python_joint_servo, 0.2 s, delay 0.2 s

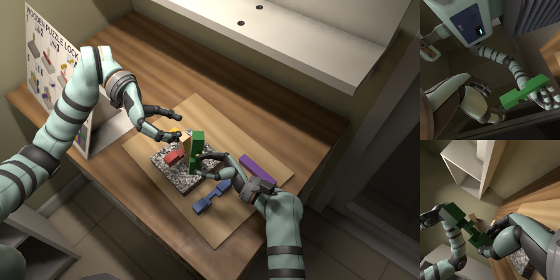R joints 49 12 -33 71 140 -66 36, 471 114 914, -66 72 21, 70 70 -15, 19, tips 13 21 105, 18 52 106, 3 53 105. L joints 37 40 7 111 145 -98 -74, 466 156 1029, 53 -73 -43, 71 66 -25, 45, tips 13 -11 105, 17 -68 106, 3 -69 105. Torso joints 191. Base. Camera 270 -147 1507, 38 40 -84, 66 -75 -6
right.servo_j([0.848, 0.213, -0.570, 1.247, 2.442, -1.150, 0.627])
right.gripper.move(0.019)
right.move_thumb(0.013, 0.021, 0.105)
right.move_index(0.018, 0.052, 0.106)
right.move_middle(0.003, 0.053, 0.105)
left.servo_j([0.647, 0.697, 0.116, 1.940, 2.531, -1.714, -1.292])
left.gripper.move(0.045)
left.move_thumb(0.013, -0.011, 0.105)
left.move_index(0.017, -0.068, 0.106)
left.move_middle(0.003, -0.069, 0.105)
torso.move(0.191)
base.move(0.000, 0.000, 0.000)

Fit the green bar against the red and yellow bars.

right.servo_j([0.711, 0.165, -0.584, 1.398, 2.405, -0.906, 0.754])
right.gripper.move(0.004)
right.move_thumb(0.015, 0.039, 0.100)
right.move_index(0.017, 0.039, 0.101)
right.move_middle(0.004, 0.049, 0.103)
left.servo_j([0.648, 0.696, 0.116, 1.938, 2.530, -1.714, -1.293])
left.move_thumb(0.013, -0.010, 0.105)
left.move_index(0.017, -0.069, 0.106)
